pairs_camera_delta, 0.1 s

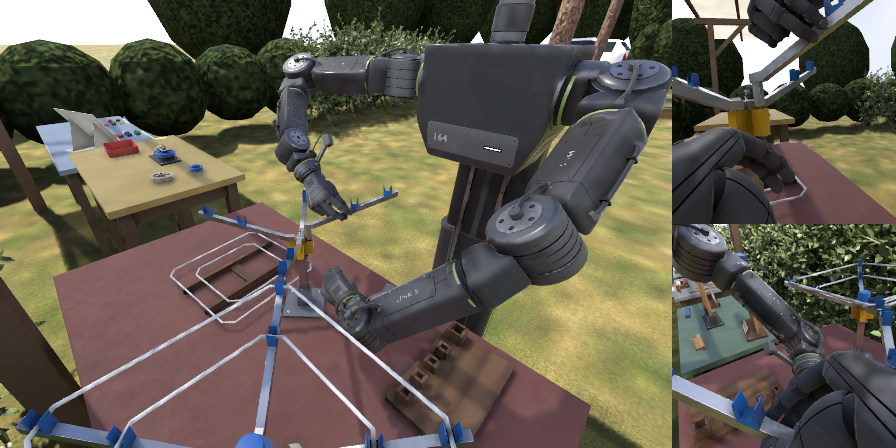R 23 -29 712, 71 61 35, -7 56 -83, 8, tips 12 27 104, 20 47 105, 5 49 105, -9 36 48, -18 35 43. L 24 138 727, 20 18 96, 72 64 -27, 40, tips 12 -13 105, 20 -66 105, 5 -65 105, -9 -34 55, -18 -33 50. Base. Camera 641, 1 -86 -52

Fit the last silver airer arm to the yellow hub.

R: position x=+0 y=+7 z=+4 rotation rx=-0.5 ry=+0.3 rz=-0.1 grip=-8 thumb thumb_x=+2 thumb_y=+9 thumb_z=-3 index index_x=-1 index_y=-6 index_z=-2 middle middle_x=+0 middle_y=-3 middle_z=-1 ring ring_x=+0 ring_y=+0 ring_z=+0 little little_x=+0 little_y=+0 little_z=+0 | L: position x=+0 y=+0 z=+0 grip=-1 thumb thumb_x=+1 thumb_y=+0 thumb_z=+0 index index_x=-1 index_y=-1 index_z=+0 ring ring_x=+0 ring_y=+0 ring_z=+0 little little_x=+0 little_y=+0 little_z=-1 | base forward=+0 left=+0 turn_left=+0.0
